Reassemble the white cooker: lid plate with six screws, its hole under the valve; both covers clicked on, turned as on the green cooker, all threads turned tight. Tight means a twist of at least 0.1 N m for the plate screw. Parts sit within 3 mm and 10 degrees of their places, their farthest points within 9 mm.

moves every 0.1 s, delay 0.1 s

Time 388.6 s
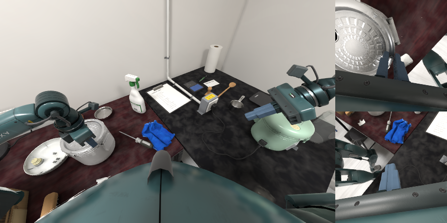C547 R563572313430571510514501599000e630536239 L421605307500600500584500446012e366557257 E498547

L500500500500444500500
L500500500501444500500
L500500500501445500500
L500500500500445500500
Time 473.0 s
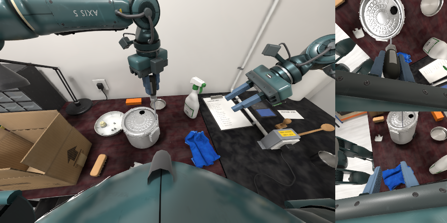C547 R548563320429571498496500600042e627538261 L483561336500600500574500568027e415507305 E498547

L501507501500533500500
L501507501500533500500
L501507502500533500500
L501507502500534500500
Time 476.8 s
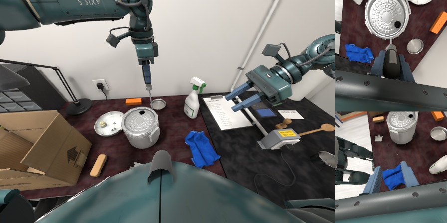C547 R548563320429571498496500600042e628538261 L477558351500600499474501596027e418504304 E498547

hold
L500500500
hold
hold
L498503500
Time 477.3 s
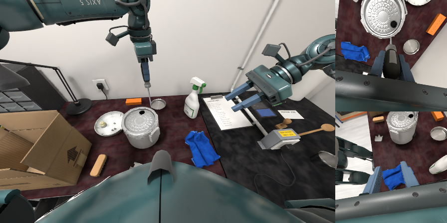C547 R548563320429571498496500600042e628538261 L476558354500600500471500596027e419504305 E498547

L497505499
L497504499
hold
L500500500
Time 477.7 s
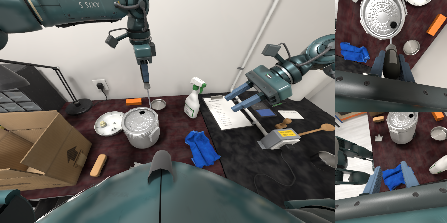C547 R548563320429571498496500600042e628538261 L475560354500600500471500596027e418505305 E498547

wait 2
L500501500
L500503500
L500504500
L500504500
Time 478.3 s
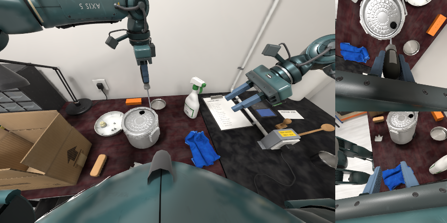C547 R548563320429571498496500600042e628538261 L475560354500600500471500596027e418505305 E498547

L500503500
L500503500
L500505500
L500500500
hold
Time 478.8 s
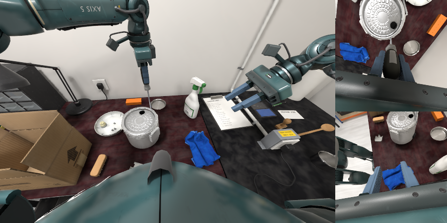C547 R548563320429571498496500600042e628538261 L475561354500600500471500596027e418506305 E498547

hold
hold
hold
hold
L500501500500505500500
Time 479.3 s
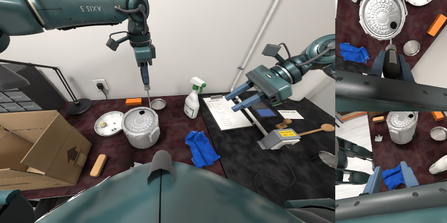C547 R548563320429571498496500600042e628538261 L475561354500600500471500596027e418506305 E498547

L500503501500518500500
L500505501500528501500
L500507501500532501500
L499507502500530500500
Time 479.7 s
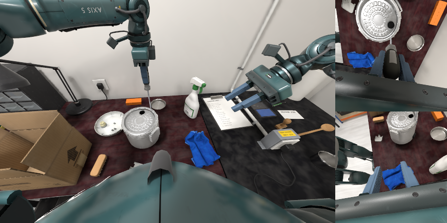C547 R548563320429571498496500600042e627538261 L475561354500600500499500600027e418507306 E498547

L499508502499522500500
L499508501499514500500
L500508501500512501500
L499508501499511501500
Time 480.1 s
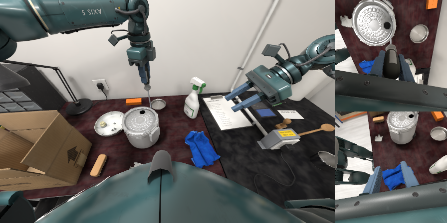C547 R548563320429571498496500600042e627538261 L475561355501600501528499596027e417508307 E498547

L499508501499511501500
L499508500499514501500
L499508500499523501500
L499508501499530501500
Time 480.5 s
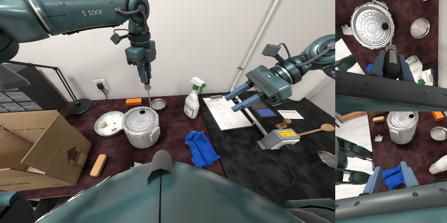C547 R548563320429571498496500600042e627538261 L475561355501600501547499588027e417509307 E498547

L500508502499533501500
L500508501499530501500
L499508501499521501500
L499508500499514501500
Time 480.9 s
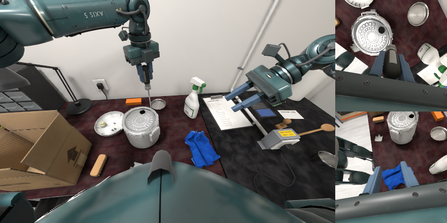C547 R548563320429571498496500600042e627538261 L476561355501600501580499560027e417511308 E498547

L499508500499512501500
L499508500499512501500
L500509501499511501500
L500509501500514501500
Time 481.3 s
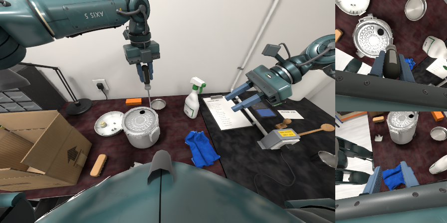C547 R548563320429571498496500600042e627538261 L476561355500600500589499545027e417512308 E498547

L500508501500523501500
L499508500499530501500
L499508500499533501500
L500508501499530501500
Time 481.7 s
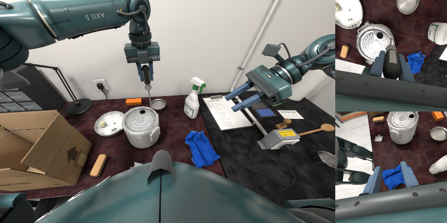C547 R548563320429571498496500600042e627538261 L476561355501600501599499511027e417513308 E498547

L500500501500489500500
hold
L500501501
hold
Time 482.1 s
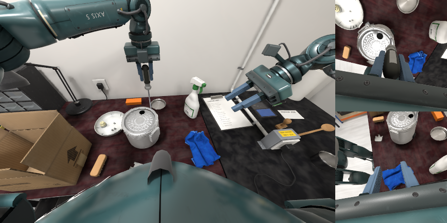C547 R548563320429571498496500600042e628538261 L476561355500600500599500515027e418513308 E498547

hold
L501503501
L501505501
L501507501
L500509501
hold
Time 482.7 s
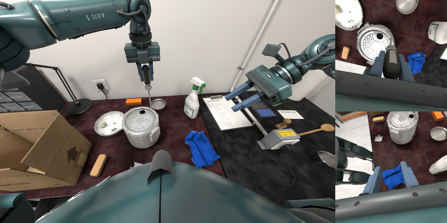C547 R548563320429571498496500600042e627538261 L476561355500600502599499515027e417513308 E498547

hold
hold
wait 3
L500499500499500500500
L500497500499497500500
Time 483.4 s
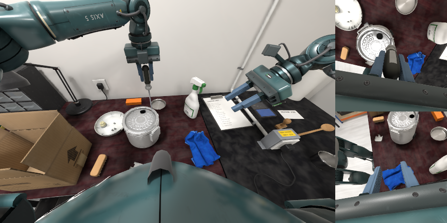C547 R548563320429571498496500600042e627538261 L476562355501600502599499515027e417513308 E498547

L501498501500481499500
L501498500501463499500
L501498500501454499500
L500499500500453499500
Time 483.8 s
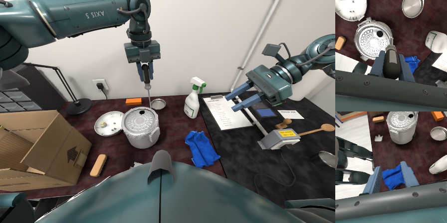C547 R548563320429571498496500600042e628538261 L476561355500600501590500543027e418512308 E498547

L499499500500453499500
L500499500500453499500
L500498500500452499500
L500498500500453499500e502490497
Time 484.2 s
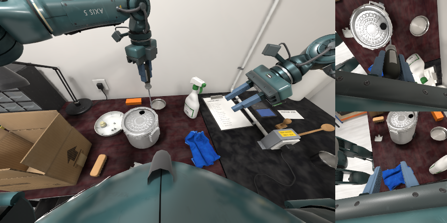C547 R548563320429571498496500600042e628538261 L476560355501600501541499591027e418510307 E498547

L500499500500453499500
L498499500500456499500
L487499501500472500500
L475498501500487500500
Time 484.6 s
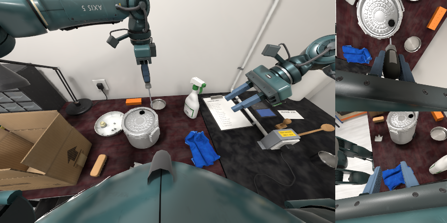C547 R548563320429571498496500600042e627538261 L476560355501600501473499596027e418507306 E498547

L469497502500495500500
L469498502499497500500
L470498502499497500500
L472498502500496500500
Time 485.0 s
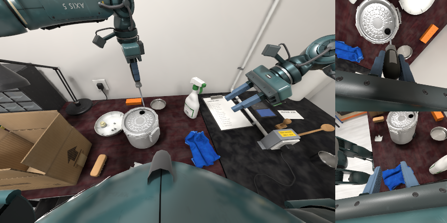C547 R548563320429571498496500600042e628538261 L464559356501600501461500592027e410506303 E498547

L483499501
L494500500
hold
hold
